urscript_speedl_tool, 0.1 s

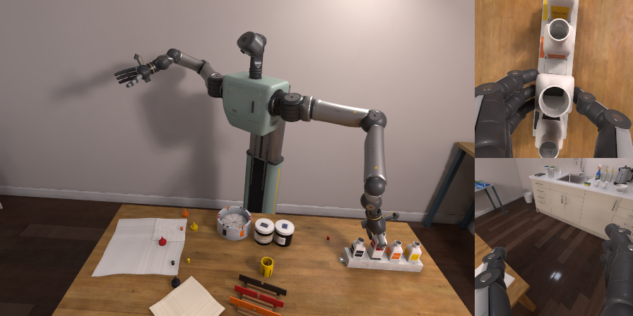R -571 398 1482, -75 34 -57, -61 -3 79, 126, tips 0 -75 145, 23 74 147, 0 74 147, -23 74 147. L 648 873 887, 41 91 2, -3 3 -100, 40, tips 0 30 144, 23 -28 146, 0 -28 146, -23 -28 146. Base. Camera 1007, 2 49 87, 100 -5 0

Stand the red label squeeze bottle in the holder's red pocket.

speedl(in_tool([0.000, 0.000, 0.000, 0.00, 0.00, 0.00]), a=5) # right
rq_move(0) # right
set_thumb([0.000, 0.000, 0.000]) # right
set_index([0.000, 0.000, 0.000]) # right
set_middle([0.000, 0.000, 0.000]) # right
set_ring([0.000, 0.000, 0.000]) # right
speedl(in_tool([-0.007, 0.008, 0.010, 0.00, 0.00, 0.00]), a=5) # left
rq_move(205) # left
set_thumb([0.000, 0.000, 0.000]) # left
set_index([0.000, 0.000, 0.000]) # left
set_middle([0.000, 0.000, 0.000]) # left
set_ring([0.000, 0.000, 0.000]) # left
set_base([0.000, 0.000, 0.00])
